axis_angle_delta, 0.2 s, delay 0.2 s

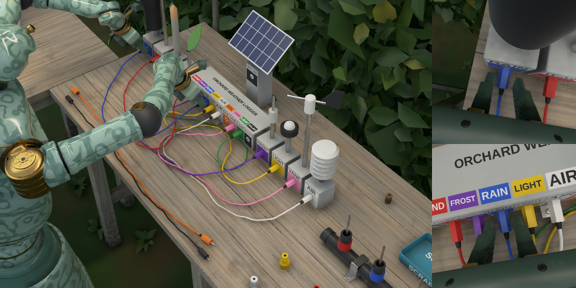R 690 -2 889, 47 5 -88, 13 -99 1, 27. L 646 356 890, 47 5 -88, 12 -99 0, 27. Base. Camera 17 -1444 2279, 32 63 -71, 88 -48 -3

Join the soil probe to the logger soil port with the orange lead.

right position: -3.2 -4.1 2.6; rotation: 0.01 0.03 -1.00 6.9
left position: -3.6 -0.9 2.5; rotation: -0.01 0.00 1.00 8.3
base: 0.0 0.0 0.0
